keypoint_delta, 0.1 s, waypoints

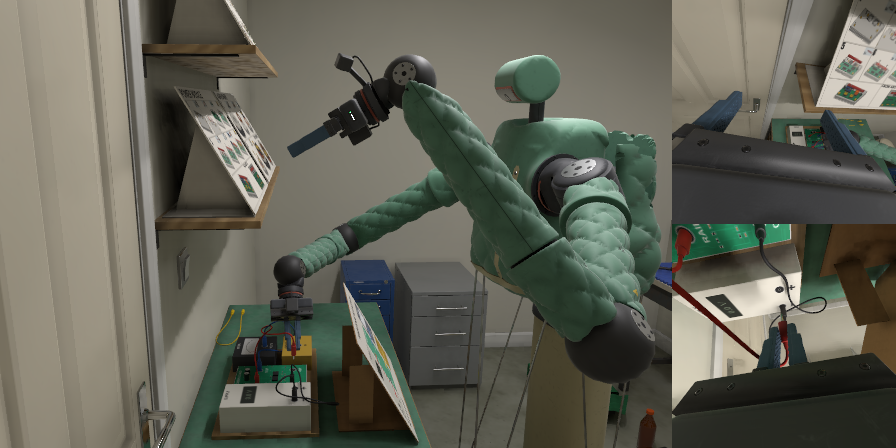R -108 609 1267, 9 76 -64, 99 0 14, 11. L -56 71 938, -85 50 15, 15 -4 99, 110. Base. Camera 793, 0 22 98, 100 0 0

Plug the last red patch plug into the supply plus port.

R500500500511500502489500499 L500500500500501500499500500 B500501500
